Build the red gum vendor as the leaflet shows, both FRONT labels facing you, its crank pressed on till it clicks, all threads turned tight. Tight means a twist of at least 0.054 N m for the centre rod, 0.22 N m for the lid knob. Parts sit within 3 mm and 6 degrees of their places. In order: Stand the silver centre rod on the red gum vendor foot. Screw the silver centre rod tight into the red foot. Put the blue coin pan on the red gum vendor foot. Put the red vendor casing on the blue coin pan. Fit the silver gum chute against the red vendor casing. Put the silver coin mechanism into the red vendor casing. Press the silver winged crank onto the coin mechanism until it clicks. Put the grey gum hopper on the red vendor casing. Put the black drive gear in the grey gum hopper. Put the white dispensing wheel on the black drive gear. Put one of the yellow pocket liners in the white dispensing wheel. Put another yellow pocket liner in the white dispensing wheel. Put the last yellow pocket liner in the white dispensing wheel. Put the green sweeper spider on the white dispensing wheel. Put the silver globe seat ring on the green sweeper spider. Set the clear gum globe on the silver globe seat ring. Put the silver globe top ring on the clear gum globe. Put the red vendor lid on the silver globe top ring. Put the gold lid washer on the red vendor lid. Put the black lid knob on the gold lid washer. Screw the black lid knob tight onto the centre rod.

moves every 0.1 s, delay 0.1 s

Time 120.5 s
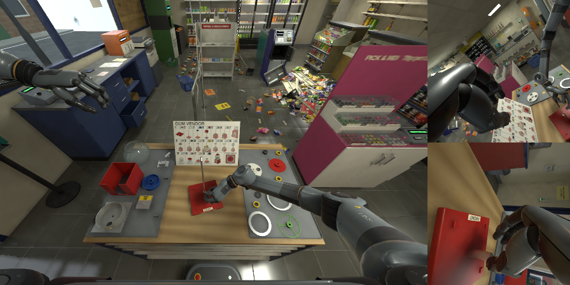C546 R497679332439570536450500414032t517522624i526571625m506571624r487540567e587599283 L411558348540591509410541482024t517474624i525433624m506433625r487460567e376555261 E500546

R486516507
R485518508
R487514506
R492509504500501499500t500503500i500496500m500498500
R497504502t500505500i499494500m500496500
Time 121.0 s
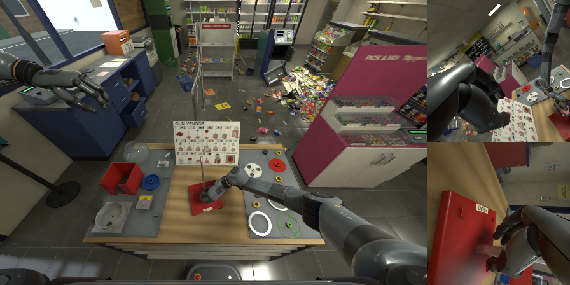C546 R490687335438570536450500414032t517522624i526571625m506571624r487540566e575604285 L411559348540591509410541482024t517474624i525433624m506433625r487460567e376555261 E500546

Rt500505500m500496500
Rt500505500i499494500m500496500
Rt500504500i499494500m500496500
Rt500504500i499494500m500496500
Rt500499500i499494500m500496500
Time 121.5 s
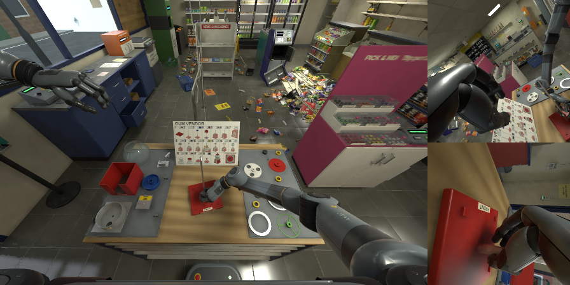C546 R489688335439570536449500414020t517528624i525563625m506565624r487541565e574604285 L411558348540591509410540482024t517474624i525433624m506433625r487460567e376555261 E500546

Ri499494500m500496501
Ri499493499m500496500
Ri500499499m500495500
Rm500494500
Rm500495500
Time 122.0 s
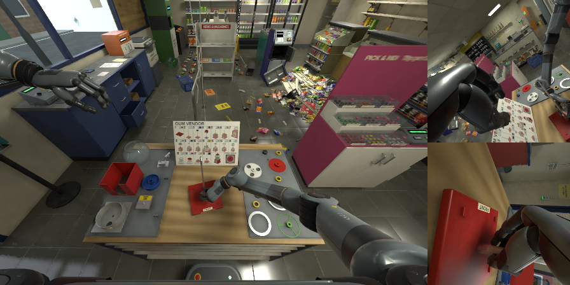C546 R489688335439570536449500414015t517527624i524557625m506559625r487541565e574604285 L411558348540591509410541482024t517474624i525433624m506433625r487460567e376555261 E500546

Rt500507498i499494498m500498498r500500501
Rt501518495i499489497m500493495r500500499
Rt503527491i499484495m500488493r500500497
Rt503528490i499484494m500487493r500500497
R499500502500501500500r500500497
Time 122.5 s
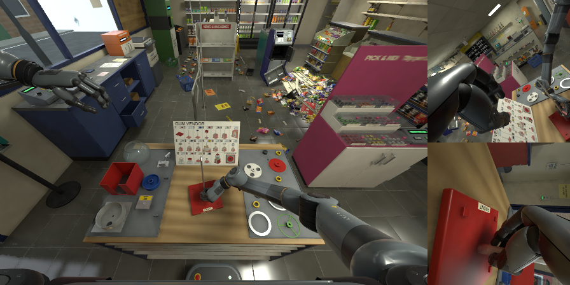C546 R489688335439570536449500414010t517530623i524556625m506557624r487541563e574604285 L411558348540591509410541482024t517474624i525433624m506433625r487460567e376555261 E500546

R498500501500509500500r500500497
R497500500500518500500m500488494
R496500500500525500500i499484493r500500497
R496500499500529500500
R496500500501531501500
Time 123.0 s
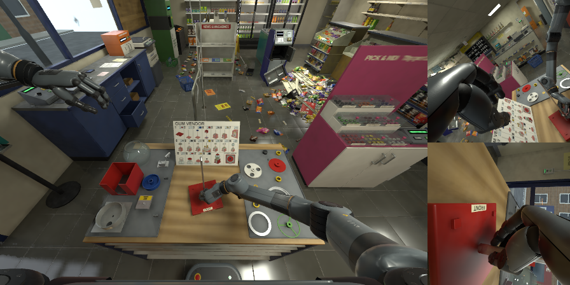C546 R489688335453571552426500433010t516530623i524556625m506557624r487541559e580606279 L411558348540591509410541482024t517474624i525433624m506433625r487460567e376555261 E500546

R496500500501531501500r500501498
R496500500500531501500t503525491i499486494m500489495
R496500500500531501500t504528489i499484493m500488494r500501499
R496499501501531500500t504525491i499486494m500489495r500501499
R497499501501531500500t503520494i499489496m500492496
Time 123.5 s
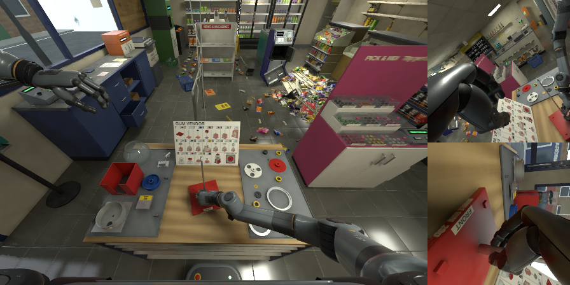C546 R488688335489571570401499485010t516530623i524555625m506557624r487542557e584611269 L411558348540591509410541482024t517474624i525433624m506433625r487460567e376555261 E500546

R497499501501531500500t504521493i499488495m500491496e481514489
R497499501501531500500
R498499501501531500500t504524491i499486494m500490495
R498499501500531500500t505527490i499486494m500489494
R499499502500527499500t505527490i499486494m500487494
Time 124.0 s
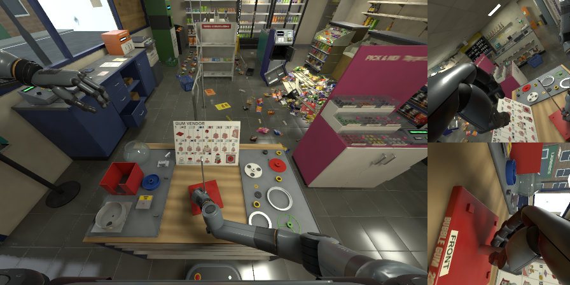C546 R487688335529571564410499543009t516531623i524554624m506558625r486543556e572618262 L411558348540591509410541482024t517474624i525433624m506433625r487460567e377555261 E500546

R500499502501522499500m500486493
R502499502501513499500m500485493
hold
Rt501519492m500483492
hold
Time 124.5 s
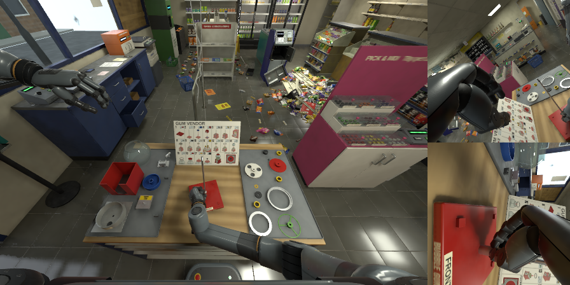C546 R487688335546571553424500565003t519537622i524552624m506559625r486543556e559621258 L411558348540591509410541482024t517474624i525433624m506433625r487460567e377555261 E500546

R505500502t500514495i499491496m500487494
Rt500505499i500497499m500495498
Rt500499500i500501500m500501500
Rt500499500
Rt500498500i500502500m500501500
Rt499497500i500502500m500501499
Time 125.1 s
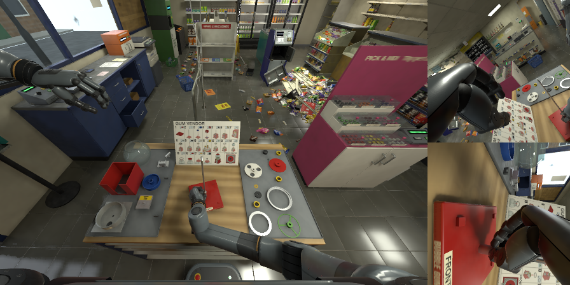C546 R487688335546571554424500565006t520536622i524554624m506562626r486543556e559621258 L411558348540591509410541482024t517474624i525433624m506433625r487460567e377555261 E500546

Rt498492501i501508500m500505499r500499502
Rt497485501i501514500m500511498r500499505
Ri502519500r500497506
Rt498493501i502516500m500505500r500498506
Rt499499501i501506501m500500501r500500503
